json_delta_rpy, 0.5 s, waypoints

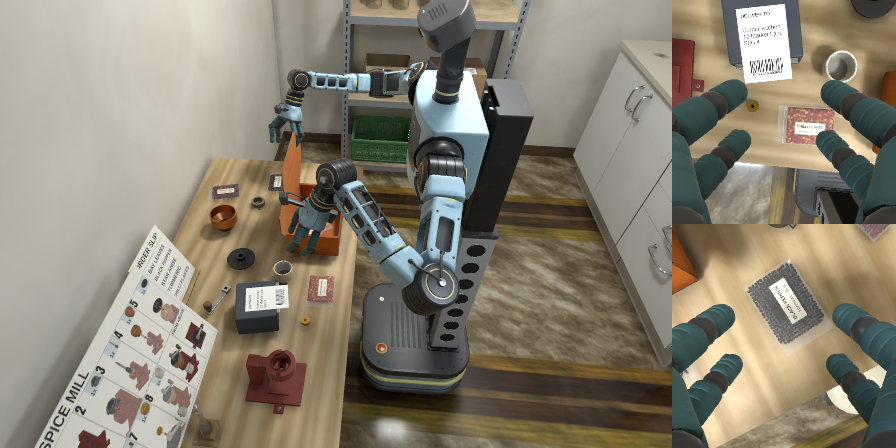R 538 -256 956, 23 45 -87, 88 -47 -2, 58, tips 19 -37 131, 19 37 131, -19 37 131, -19 -37 131. L 402 320 1071, 42 3 -91, 8 -100 0, 43, tips 19 30 131, 19 -30 131, -19 -31 131, -19 30 131. Base. Camera 255 1055 1862, 5 -71 -70, -100 -8 0

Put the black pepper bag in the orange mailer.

{"right": {"position": {"x": 21.8, "y": 8.1, "z": -50.4}, "rotation": {"roll": 0.6, "pitch": -1.2, "yaw": 20.7}, "thumb": {"thumb_x": 0.0, "thumb_y": -0.2, "thumb_z": 0.0}, "index": {"index_x": 0.0, "index_y": 0.4, "index_z": 0.0}, "middle": {"middle_x": 0.0, "middle_y": 0.4, "middle_z": 0.0}, "ring": {"ring_x": 0.0, "ring_y": 0.4, "ring_z": 0.0}}, "left": {"position": {"x": 0.1, "y": 0.1, "z": -0.1}, "thumb": {"thumb_x": 0.0, "thumb_y": 0.0, "thumb_z": 0.1}, "index": {"index_x": 0.0, "index_y": 0.4, "index_z": -0.1}, "middle": {"middle_x": 0.0, "middle_y": -0.5, "middle_z": 0.0}, "ring": {"ring_x": 0.0, "ring_y": 0.7, "ring_z": 0.1}}, "base": {"forward": 0.0, "left": 0.1, "turn_left": 0.0}}
